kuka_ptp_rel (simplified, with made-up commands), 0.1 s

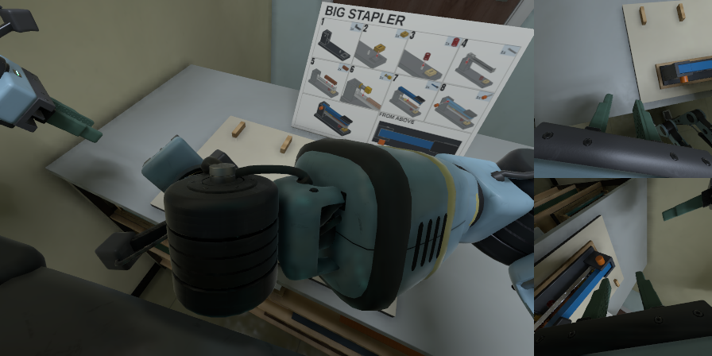R joints 113 -3 -81 121 33 -88 140, 389 186 976, 59 59 -55, 9 63 77, 40. L joints 114 94 -65 125 -80 77 1, 429 404 974, 39 -23 -89, -52 -85 0, 33. Torso joints 338. Base. Head 16 51. Camera 210 21 1232, 60 17 -78, 27 -96 0

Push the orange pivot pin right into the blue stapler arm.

R: PTP_REL {A1 1.83, A2 -0.48, A3 1.99, A4 -0.44, A5 2.27, A6 -0.83, A7 -0.45}
L: PTP_REL {A1 0.31, A2 -0.08, A3 0.33, A4 -0.11, A5 0.24, A6 0.42, A7 0.04}
SET_torso({t1 -2.7})
